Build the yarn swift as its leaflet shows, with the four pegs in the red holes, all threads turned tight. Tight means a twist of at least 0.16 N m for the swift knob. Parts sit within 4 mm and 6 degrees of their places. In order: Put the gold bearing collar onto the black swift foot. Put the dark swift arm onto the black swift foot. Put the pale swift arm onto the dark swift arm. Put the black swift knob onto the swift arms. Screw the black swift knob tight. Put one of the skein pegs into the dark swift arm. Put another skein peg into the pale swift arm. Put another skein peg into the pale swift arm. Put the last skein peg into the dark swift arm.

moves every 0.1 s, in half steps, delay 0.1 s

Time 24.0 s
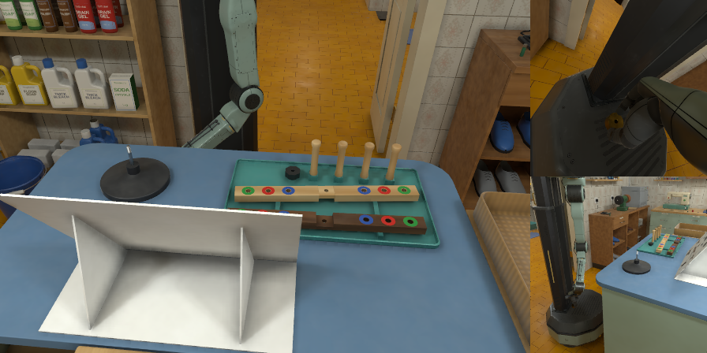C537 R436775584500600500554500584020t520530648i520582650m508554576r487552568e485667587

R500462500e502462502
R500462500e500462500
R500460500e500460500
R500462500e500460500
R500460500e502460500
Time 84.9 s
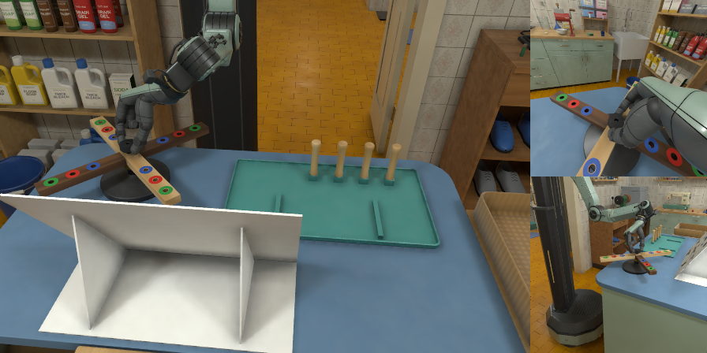C537 R423629452468588465426500567019t518529649i520580650m508554576r487552567e471595539

R496502500502478500500t500499500
R496502502502456498500i500501500
R494502504500432498500t501498500i500502500
R492500506500424500500t500495500i499506500m500499503r500499502
R494498504504430500500t501495500m500499507r500497507
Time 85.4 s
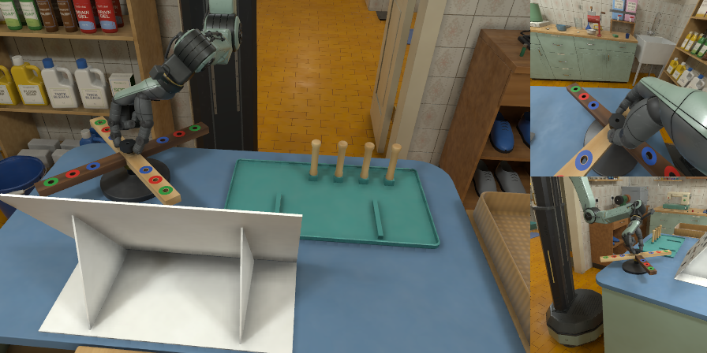C537 R422629452485589457405500532024t519526649i520583650m508554576r487552568e470601556

R494498500508434500500t501498500m500500507r500497508
R494500496510438500500i500501500m500500507r500498508
R496500496512440502500t500501500m500500503r500499505
R496498496514440504500m500500503r500500503
R498496496516442506500m500500503r500500502
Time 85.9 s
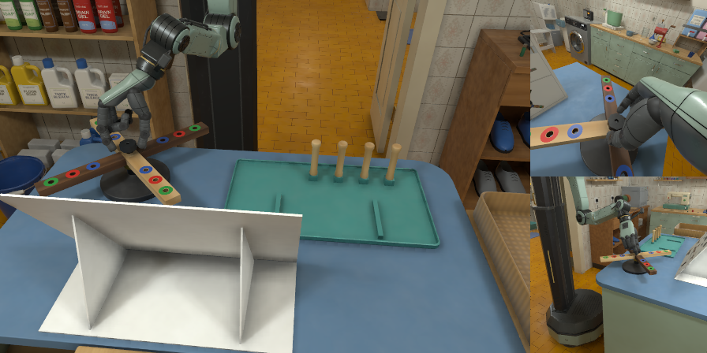C537 R422629452508593463403500478028t519523649i519588650m508553585r487548578e468603563

R498498494518442510500
R500500494518440512500m500500502
R502498494520440514500m500500502
R502498494520438520500
R504498494516436524500
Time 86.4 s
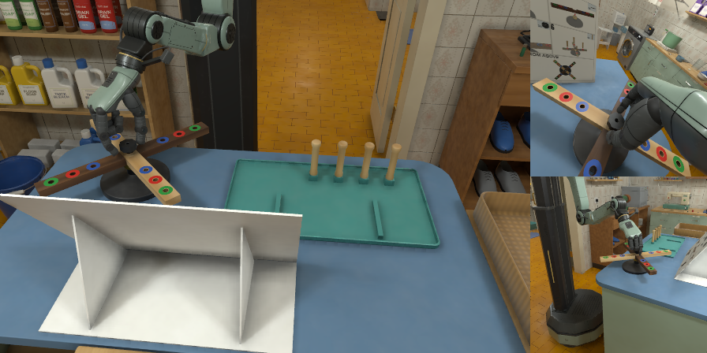C537 R422629451513598487430500428028t519524649i519589650m508553588r487548580e464601559

R506498496514436526500
R506498498512434528500
R508502500508434530500
R508502502504434532500
R506500504500434530500
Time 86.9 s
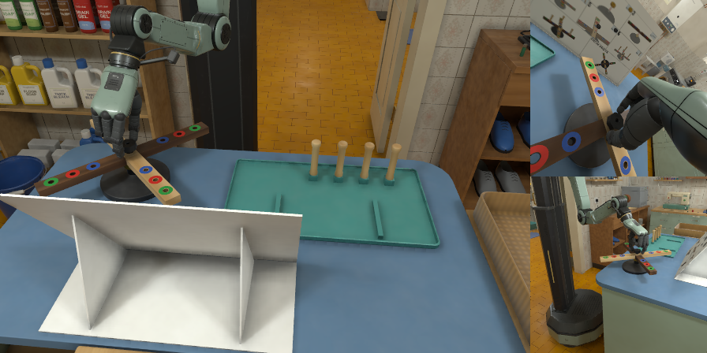C537 R423629451489599501487499401028t519524649i519589650m508553589r487548580e461600555

R504502506496436526500
R504502506494438522500
R502502506494438520500
R500502506492438516500
R498502506490436512500
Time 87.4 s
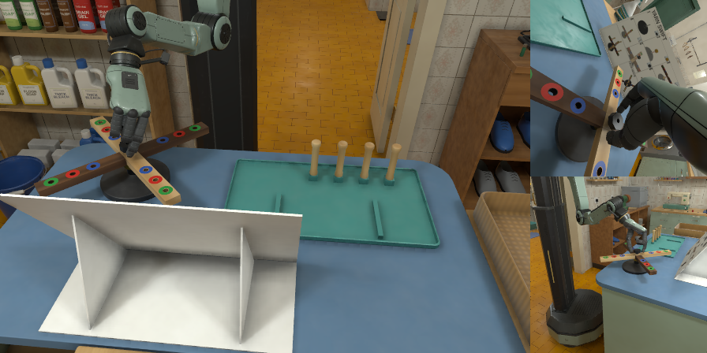C537 R423629451468593480552500415028t519524649i519589650m508553589r487548580e460601558

R496500506492434510500
R496500506494432506500
R494502504496428502500
R492502502498424500500
R490500502500418500500
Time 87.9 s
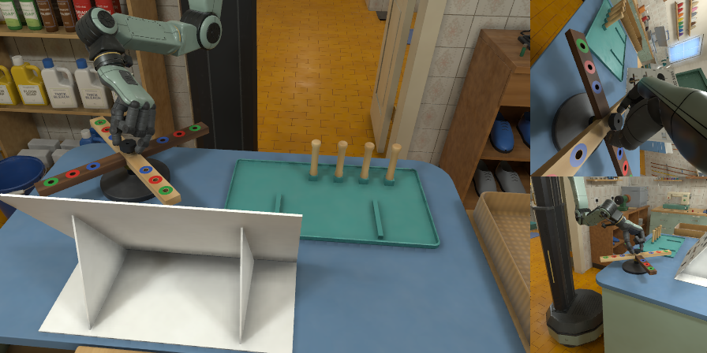C537 R423629452480588457591500459028t519524649i519589650m508553589r487548580e453598552

R492498502502434500500
R496498500504470498500
hold
R502498502502500500500
hold
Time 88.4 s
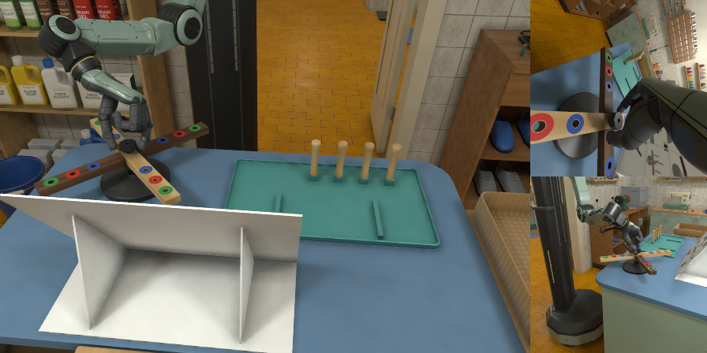C537 R422629452501588453600500502028t519524649i519589650m508553589r487548580e442591541

Rt500504500i500495500
Rt500507500i500494500
Rt500510500i501494500
Rt500504500i501494500
R502500500500508500500i500496499
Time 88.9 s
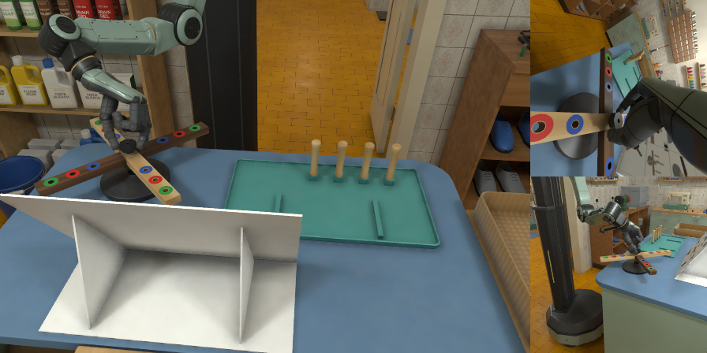C537 R423629452501588453600500502019t519530649i520584650m508553589r487548580e442591541

R502500500500518500500t501508498i501489498m500500498r500500498
R504500500500538502500t501515496i502484496m500500496r500500496
R506500498500564502500t502517495i503482495
R508500498500578500500t502518496i503480495m500500496r500500496
R506500496502576498500i503481495m500500496r500500497
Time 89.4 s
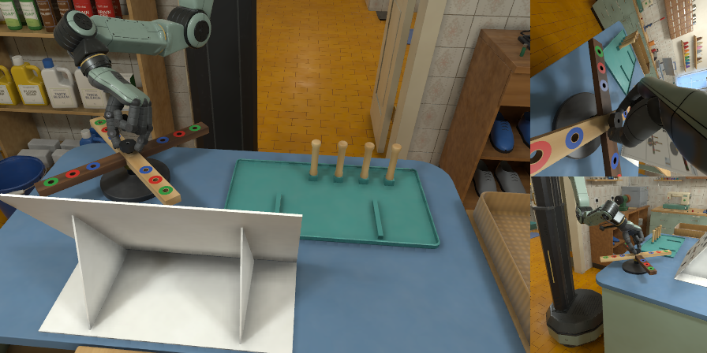C537 R423629452483589457594501465017t519531648i520581650m508553586r487548576e453598552

R504498494504572496500m500500496r500500497
R502498494506570492500t502518495m500500496r500501497
R500498494508566488500
R498498494508562486500m500500496r500501497
R498498494508562484500
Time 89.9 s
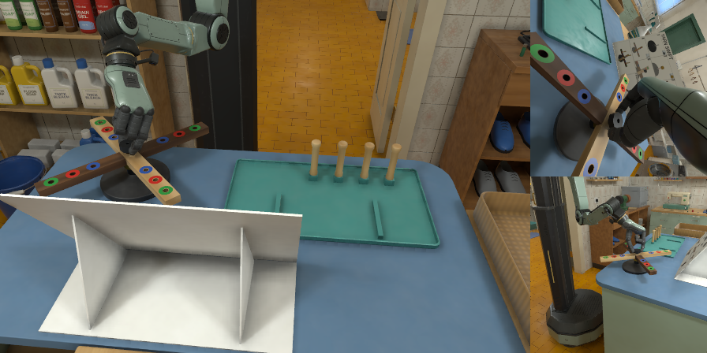C537 R423629451469593479556500417017t519531649i521581650m508553580r487549571e460601557

R496498494506564480500t503518495m500501497r500501497
R494498494504566476500
R494498496502566472500
R492500498498566470500r499501499
R492500500494566470500
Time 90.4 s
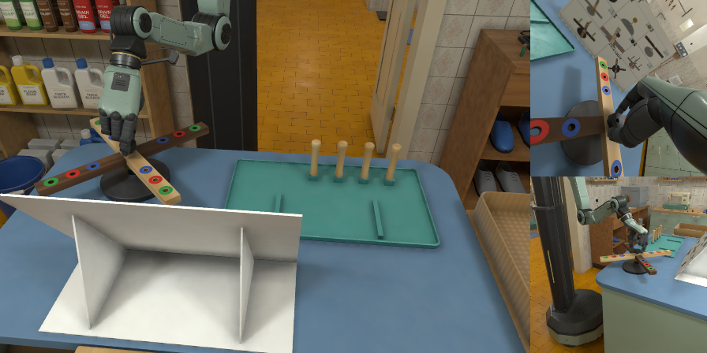C537 R423629451487599501490500400018t520530648i521580650m508554576r487551568e461600555

R492500502490566470500
R494500504486566472500
R494500506482566474500
R496500506482564478500
R498502506480560482500
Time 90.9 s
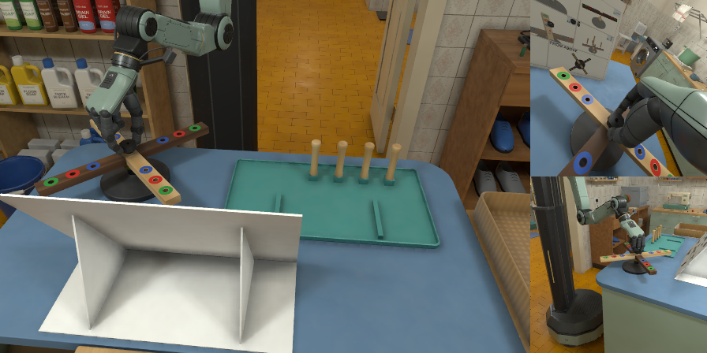C537 R422629451511599491438499422018t520530648i521580650m508554576r486551567e463601558

R500502506480560486500
R500502506480560488500
R502502504482558492500
R504502504484556496500
R504502504486558498500
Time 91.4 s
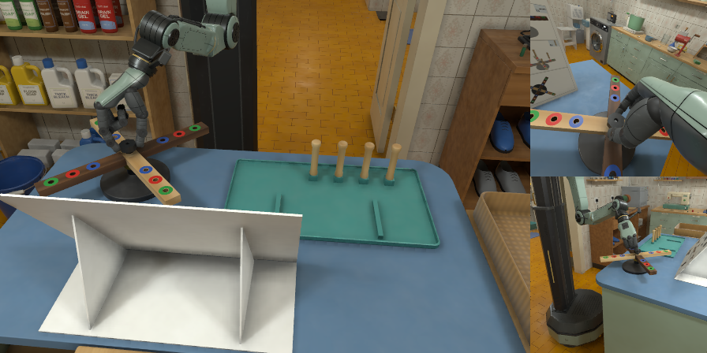C537 R422629452510592463403500474018t519530648i521580650m508554576r486551567e469603564

R504500502488560498500
R506500500492564500500t504519496i502484496
R506500500494566502500
R506500498496570502500
R506500494500576500500
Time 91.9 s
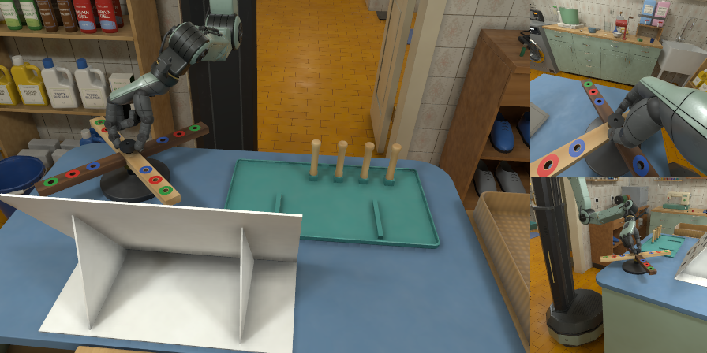C537 R423629452484588455406500534018t520529649i521580650m508554576r486551567e471600552

R504500494502568498500
R502500496502538498500
hold
hold
Rt504516496i502486496
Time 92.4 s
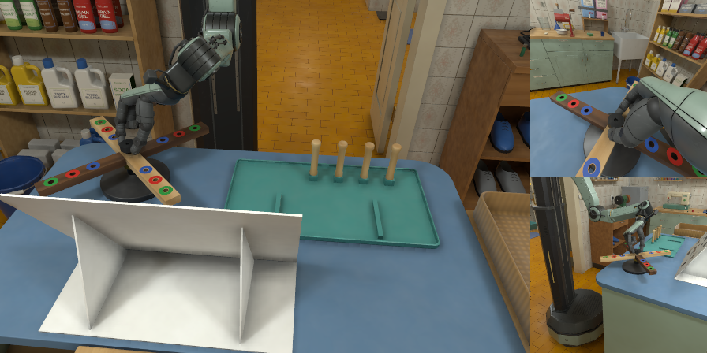C537 R423629452468588465426500567018t519530649i520580650m508554576r486551567e471595539

R498500498502498500500t501507499i500494499
R496500500502488500500t499500500i500501500
R496500502500474498500
R494502504500450498500t500499500i500501500
R492502504500428500500
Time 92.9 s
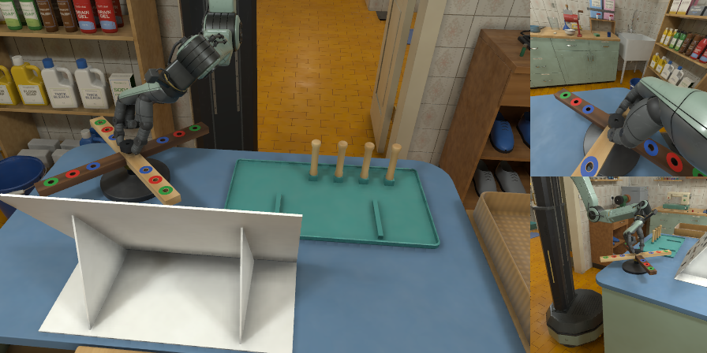C537 R423629452472588462420500560021t519528649i520582650m508554576r486551567e471597543

R492500504502424500500t500498500i500502500
R494498502506430500500t500495499i500506499m500499503r500499502
R494500500508434500500t500495499m500499507r500499506
R494500498510438500500t500497500m500500507r501499506
R496498496514440502500t500501500i499501500m500500507r501499507
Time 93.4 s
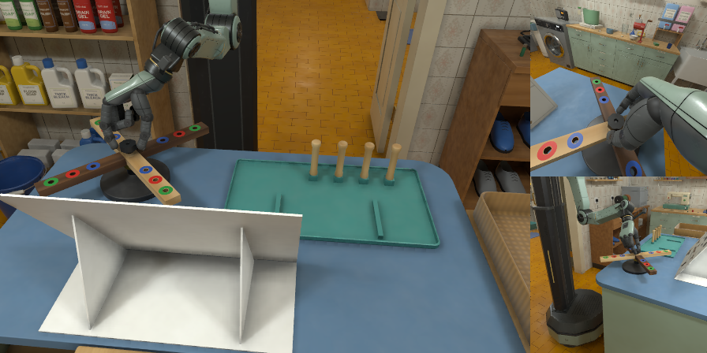C537 R422629452503591459400500492029t519523648i520587650m508553581r486550571e469603563

R498498496516440504500m500500506r500499506
R498498494516440506500m500499505r500499505
R498498494518442510500m500500502r500499503
R500498494518442514500m499500502
R502498492520440516500
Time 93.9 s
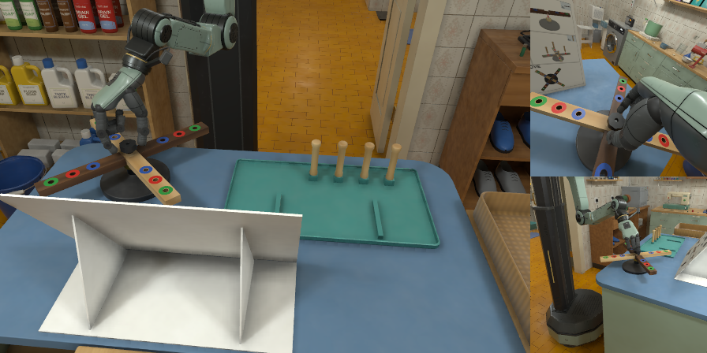C537 R422629452514596478417499444027t519524648i519588650m508552588r487549579e466602561

R502500494520438520500m500500501
R504498494516436524500
R506498498514436528500
R506500500510436530500
R508502500506434530500
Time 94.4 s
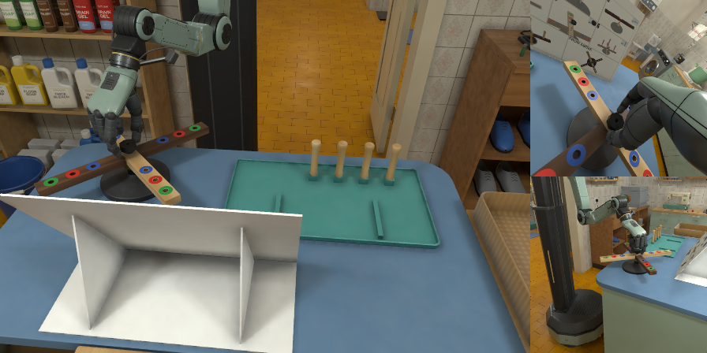C537 R422629451499600500464499407027t519524648i519588650m508552589r487548579e462600555

R508502502504434530500
R506500504500436528500
R504500504496436524500
R504502504494436522500
R502502506492438520500
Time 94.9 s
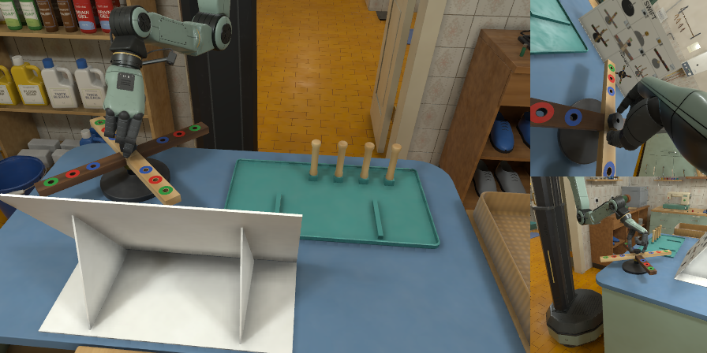C537 R423629451471595489533499405027t519524648i519588650m508552589r487548579e461601557

R500502506492438516500
R498502506492436512500
R496502506492434508500
R494502506494430504500
R492500506496426502500
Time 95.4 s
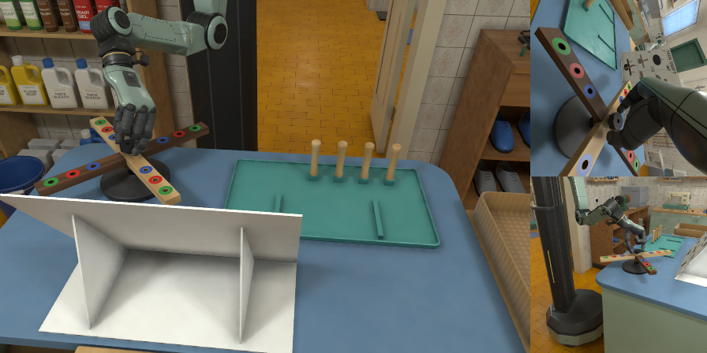C537 R423629452472589465578500437027t519524648i519588650m508552589r487548579e457600556

R490500504498420502500
R490500502502416500500
R494498500504438498500
R498498500502472498500
hold
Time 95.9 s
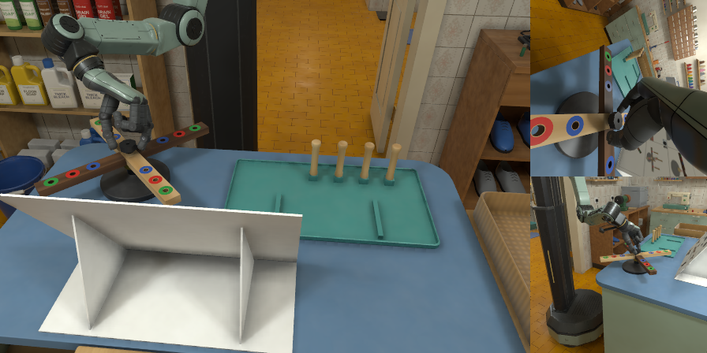C537 R422629452501588452600500503027t519524648i519588650m508552589r487548579e443591541

R500498502
Ri500501500
Rt500503500i500497500
Rt500507500i501493500
Rt500510500i501490500
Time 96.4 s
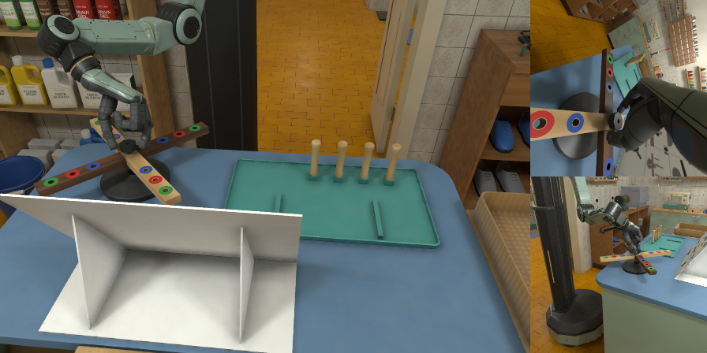C537 R422629452503588453600500506027t519524648i519588650m508552589r487548579e442590540

R502500500502502500500t500502500i500499500
R502500500502508500500t501505499i501494499m500500498r500500498
R502500500500518500500t502512497i502488497m500500496r500500496
R504500500500542502500t502516496i502485496
R508500500500570502500t502517496i502483496m500500496r500500496
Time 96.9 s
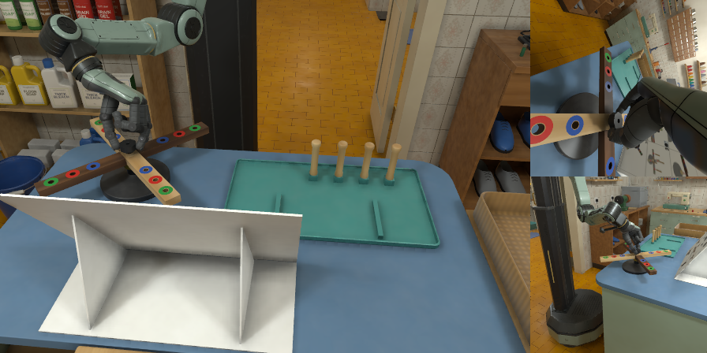C537 R423629452499589454600500498018t519530648i520583650m508552587r487548577e443591542

R508498498500582500500m500500496r500500497
R506498496502578498500m500500496r500500497
R504498494504572496500m500500496r500501497
R502498494506570494500m500500496r500501497
R502498494508566490500
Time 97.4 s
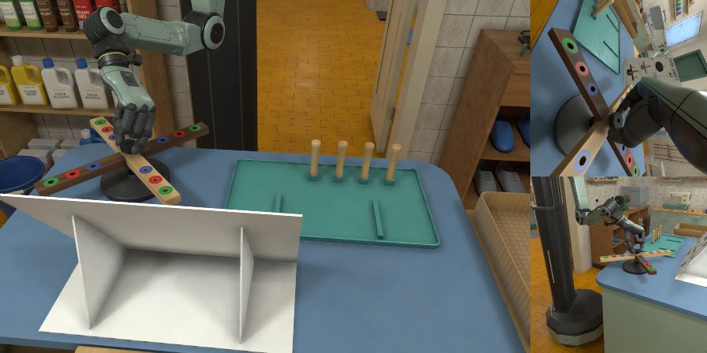C537 R423629452470591471571500429017t519531648i520582650m508553580r487549571e459600557

R500498494508564486500t502517496m500501497r500501497
R498498494506564482500
R496498494506564478500
R494498494504562476500m500501499r500502499
R494498496502564474500
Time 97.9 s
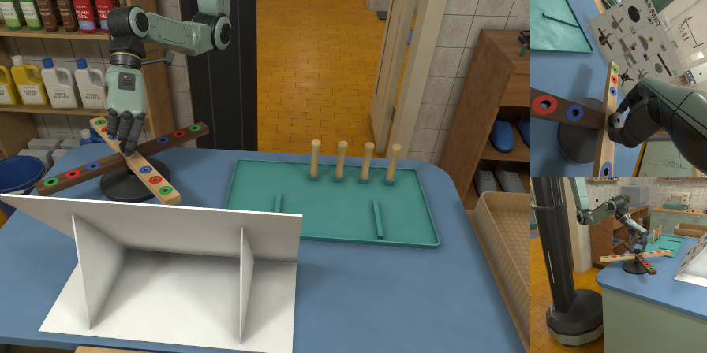C537 R423629451475597494522500402018t519531648i520582650m508554577r487550568e461600556

R492498498498566472500
R492500500494566470500
R492500502490566470500
R492500504486566472500
R494500504482566474500
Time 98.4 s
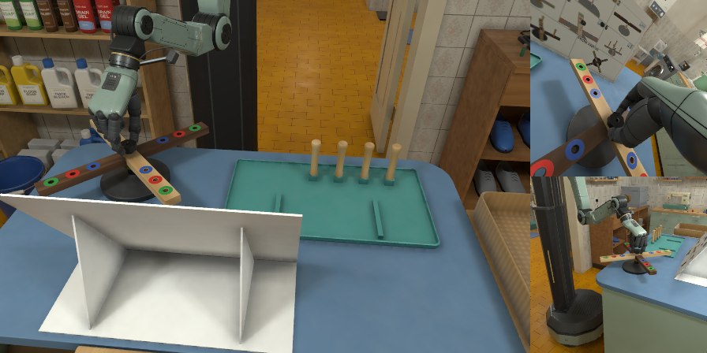C537 R422629451504600498454500411018t519530648i520581650m508554576r487552567e462601556

R496500506480564478500
R498502506480562484500
R498502506480560486500
R500502506480560488500
R502502504482560492500
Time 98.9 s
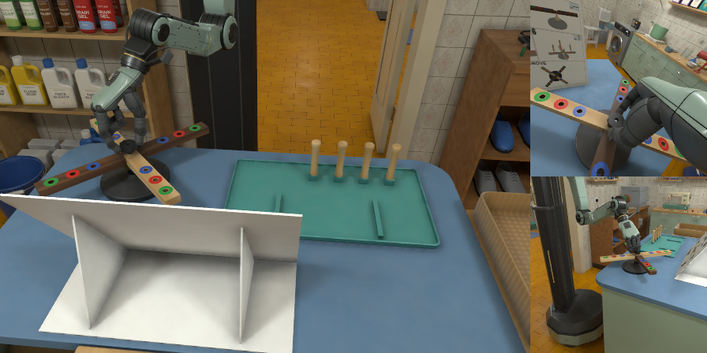C537 R422629452514595472412500453018t519530648i520581650m508554576r487552567e467602563

R502502504484558496500
R504502504486558498500t504518496i502486497
R504502502488560500500
R504502500492564500500
R506502498494566500500
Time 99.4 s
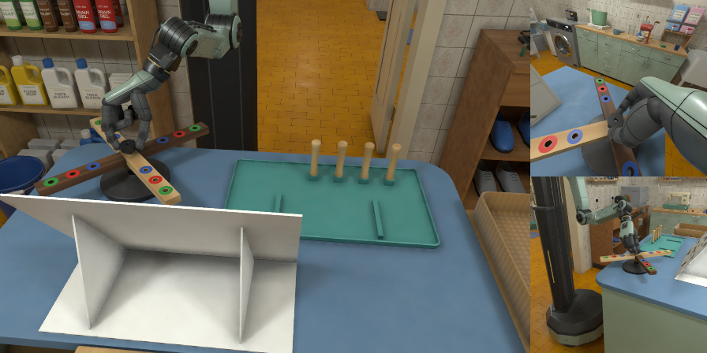C537 R422629452498590456400499503018t519530649i520580650m508554576r487552567e470602562

R506502496498572500500
R506502494500578500500
R504500494502566500500
R500500498504534500500
R498500500
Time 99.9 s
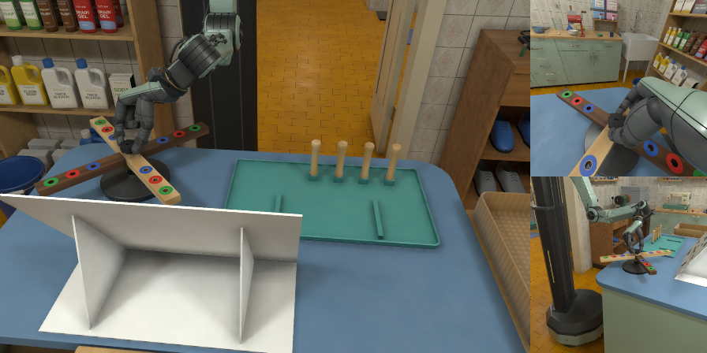C537 R423629452468588464425500566018t518530648i520581650m508554576r487552567e471595539

hold
hold
R500500500500500500500
hold
hold
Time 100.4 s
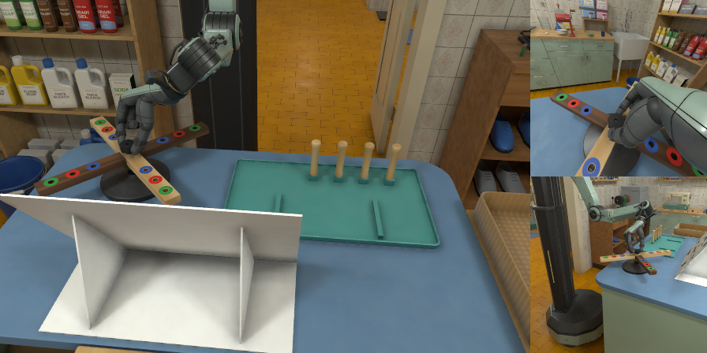C537 R423629452468588465426499567018t519530649i520581650m508554576r487552567e471595539

hold
R500500500500500500500
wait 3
R498500500t503514497i501490497
R496500500502498498500t501505499i500496499
R496500500502488498500t500499500i500501500
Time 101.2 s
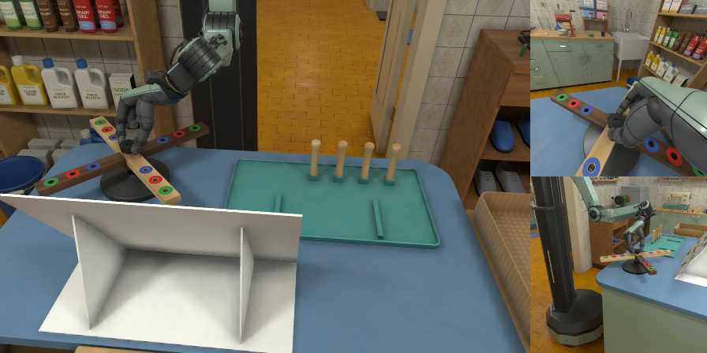C537 R423629452468588465425499567018t519530649i520581650m508554576r487552567e471595539

R494500502500474500500
R492502504500450500500t500499500
R492502504500430498500i500501500
R492500504502424500500t500498500i500503500
R494498502506430500500t500496500i500506500m500499504r500498503
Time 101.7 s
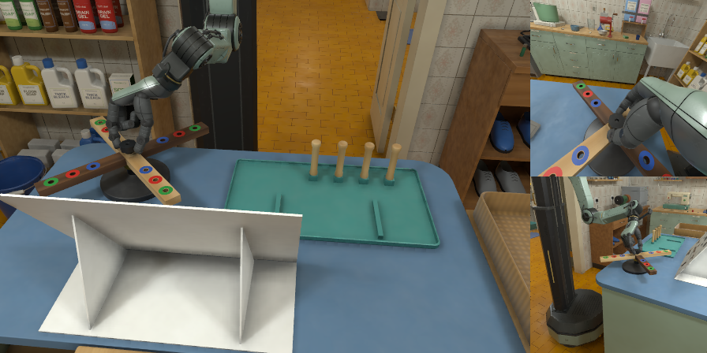C537 R422629452490589456402500522023t519527649i520583650m508554576r487552567e470601557

R494498500508436500500t500495500m500498508r500497507
R494500498510438500500t500498500m500498509r500497508
R496498496512440502500m500500507r500499507
R498498496514442504500m500500505r500500505
R498498496516442506500
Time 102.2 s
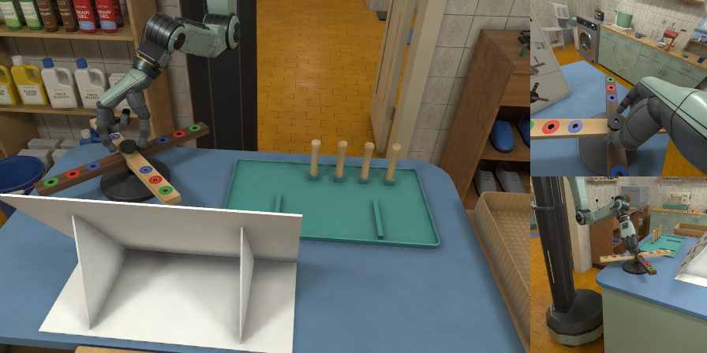C537 R422629452512594468407500464028t519523649i520588650m508552587r487549577e467602563

R498498494518440510500t500501500m499500502r500500502
R500498492520440514500
R502498494520440516500m500500501
R504500496518440520500i499500500
R504498496516436526500
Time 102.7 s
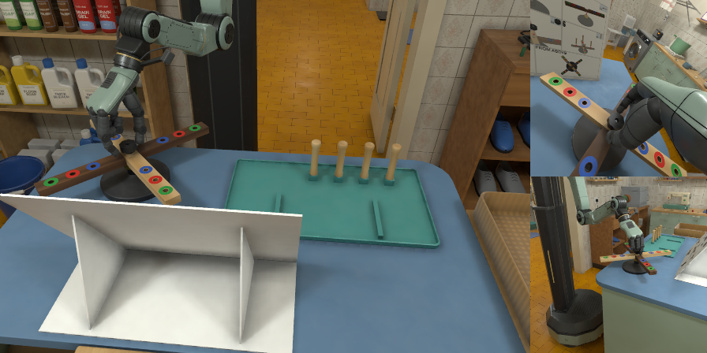C537 R422629451511599491437500422027t519524649i520588650m508552589r487549579e464601558

R506498496514434528500
R506500498510436528500
R506502500506436530500
R508502502504434530500
R508500504500434528500
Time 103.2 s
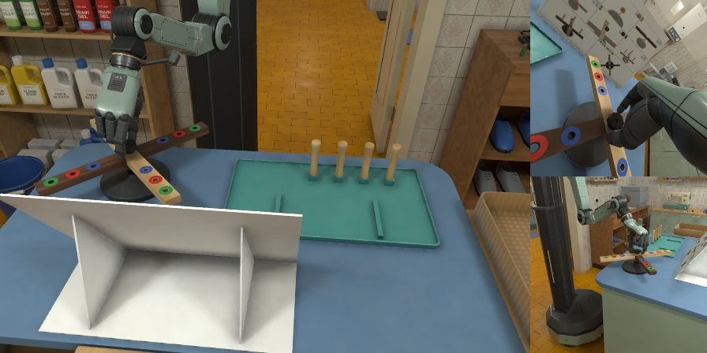C537 R423629451481598499502500400027t519524649i519589650m508552589r487549579e462600555

R504500506496436524500
R502502506494438524500
R502502504492438520500
R500502506492436514500
R498502506492436512500
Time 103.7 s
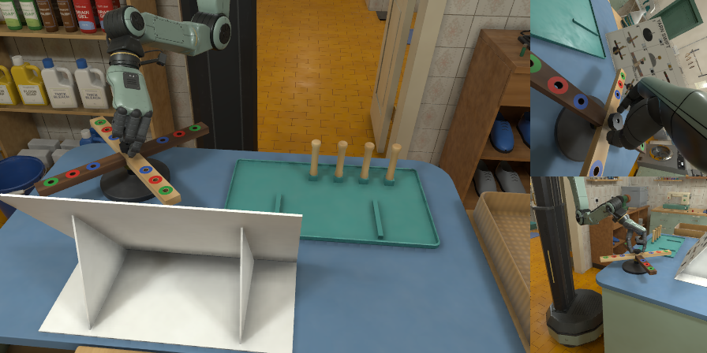C537 R423629452468592476560500420027t519524649i519589650m508552589r487549579e460601558

R496502506492434508500
R494502506494428504500
R492500504496424502500
R492500504500422500500
R490500502502420500500
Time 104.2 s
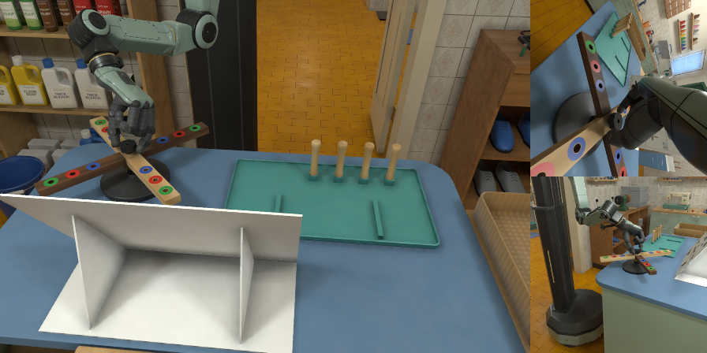C537 R423629452489588454597501478027t519524649i519589650m508552589r487549579e448595548

R492498500502436498500
R496498500502470498500
hold
hold
hold
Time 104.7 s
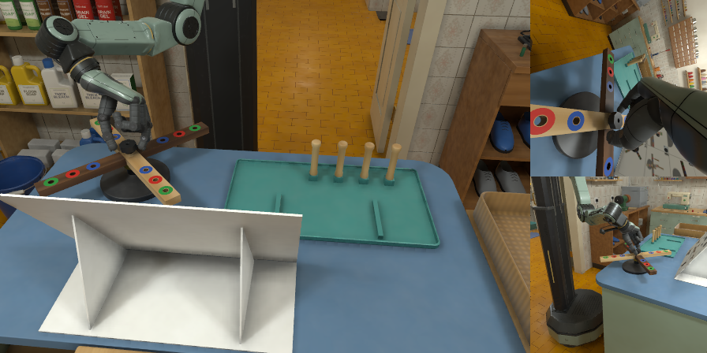C537 R422629452503588452600500507027t519524649i519589650m508552589r487549579e442590540

R500500500502500500500
Rt500502500i500498500
Rt500506500i500494500
Ri501491500
R502500500t500505500i500494500
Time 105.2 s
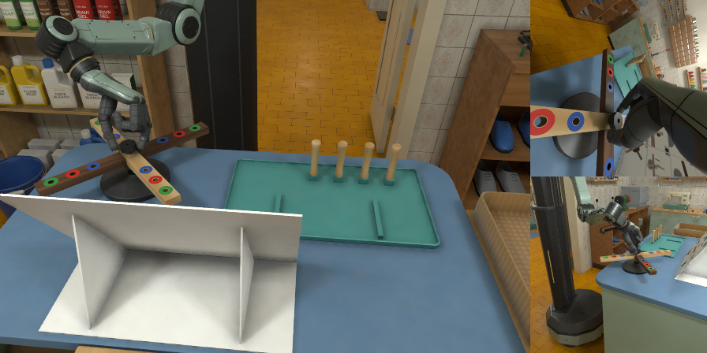C537 R422629452503588453600500507022t519528649i520585650m508552589r487549579e442590540

R502500500500504500500t500504500i500499500
R500500500500512500500t501506499i501493499m500500499
R502500500500526500500t501512497i502487497m500500497r500500497
R506502498500552500500t502517495i503481495m500500496
R508502498500574502500i503481495m500500496r500500496
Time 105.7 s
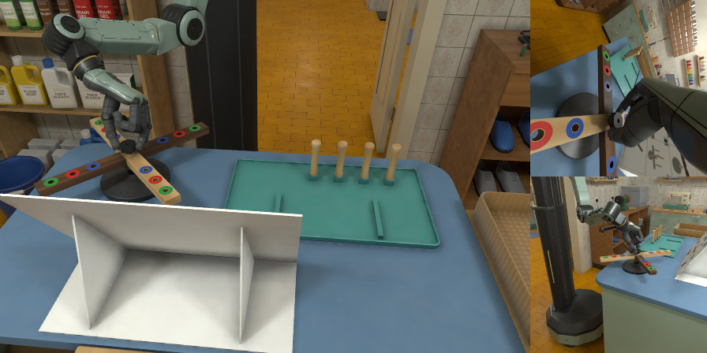C537 R423629452496589454600500491018t519531649i520583650m508552587r487549578e444592542

R508500498502580500500t502518496i503480495m500500496r500500497
R506500496504576498500m500500496r500500497
R504500494504572496500i502481495m500500496r500500497
R502498494506568492500
R500498494508566488500t503519495m500500496r500501497
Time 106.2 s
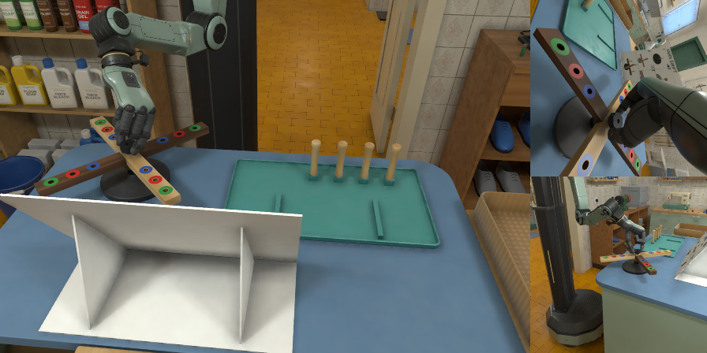C537 R423629451469592474564500423018t519530649i520581650m508552580r487549572e459600557

R498500494508564486500
R496498494508564482500m500501497r500501497
R496498494506564478500
R494498496504564476500m500501498r500501498
R494498498500564474500
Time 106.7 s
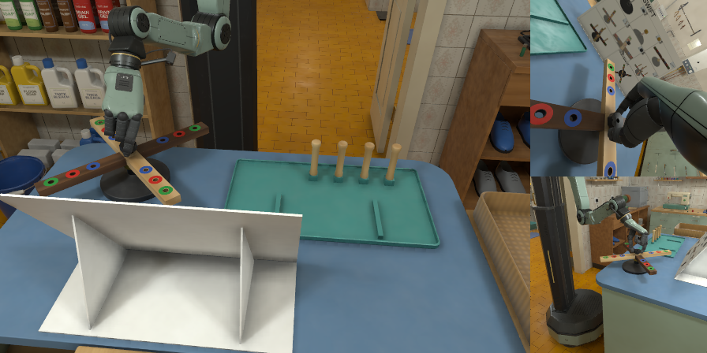C537 R423629451480598499507500400018t519530649i520581650m508553576r487550569e461600555

R494500500496566470500
R492500500492568468500
R494500502488568470500
R494500504486566474500
R496500504484564476500
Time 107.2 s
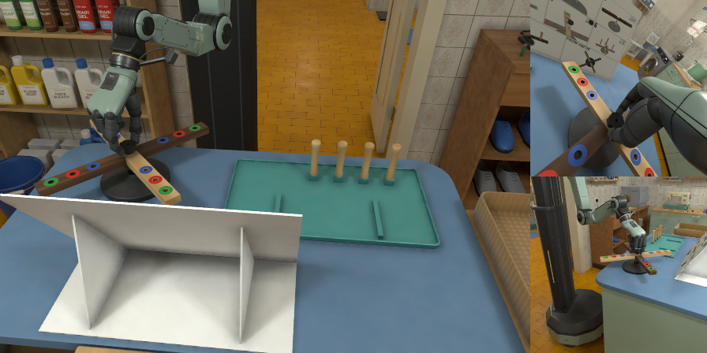C537 R422629451508600494445500416018t519530649i520581650m508554575r487551568e463601557

R498500504482562480500
R498502506480558484500
R500502506480558488500
R500502504480558490500
R502502504482558494500
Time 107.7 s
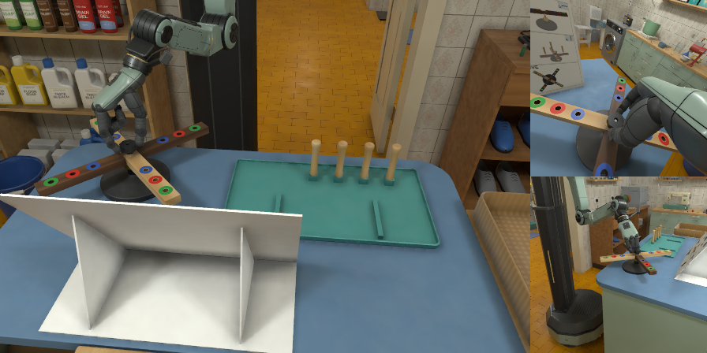C537 R422629452513594469408499460018t518530648i520580650m508554575r487551568e467602563

R504502504484558496500
R504502502484558496500
R506502500488562498500t505519496i503484496r500501499
R506500498492566502500
R506502498496566502500
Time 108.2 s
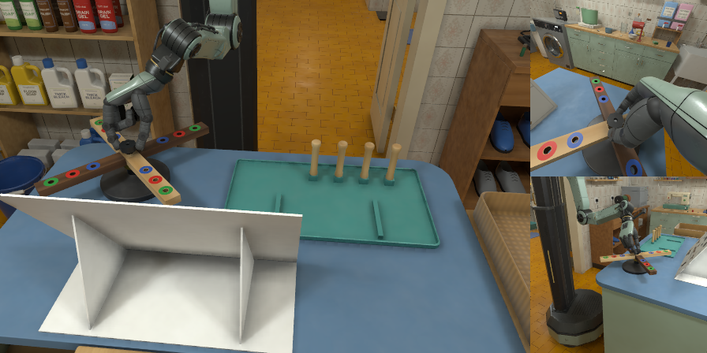C537 R422629452495589455401500511018t518530649i521580650m508554575r487551567e470602562

R506502494498572500500
R506500492500580500500
R504498494502564500500t505520495
R500498496502530500500
hold
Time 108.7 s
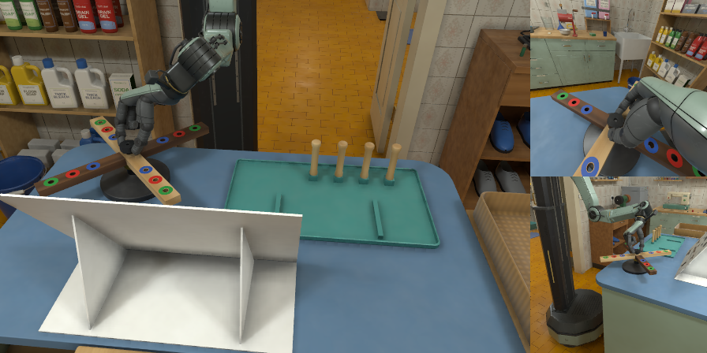C537 R423629452468588465426500567018t518530649i521580650m508554575r487552567e471596540

hold
hold
R500500500500500500500
hold
hold
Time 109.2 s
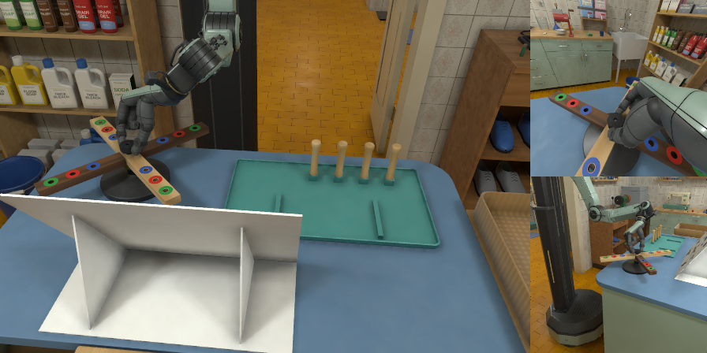C537 R423629452467588465426500568018t519530649i521580650m508554575r487552567e471595539

hold
R500500500
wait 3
R498500500t504514497i501488497
R496498498500498498500t501504499i500497499
R494498498500488498500t500499500i500501500
